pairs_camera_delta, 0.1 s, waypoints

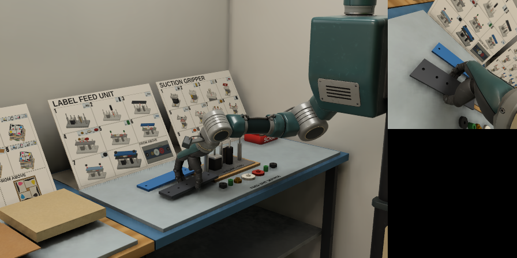R -14 162 1566, 3 95 30, -71 -19 68, 51, tips 15 12 124, 24 78 126, 7 78 125, -10 42 56, -22 41 51. Base. Camera 597, 0 -97 -26

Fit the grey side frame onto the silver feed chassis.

position x=+0 y=-20 z=-5 grip=-14 thumb thumb_x=+1 thumb_y=+21 thumb_z=-3 index index_x=-1 index_y=-11 index_z=-1 middle middle_x=+0 middle_y=-9 middle_z=-3 ring ring_x=+0 ring_y=+0 ring_z=+1 little little_x=+0 little_y=+0 little_z=+0 | base forward=+0 left=-1 turn_left=+0.0
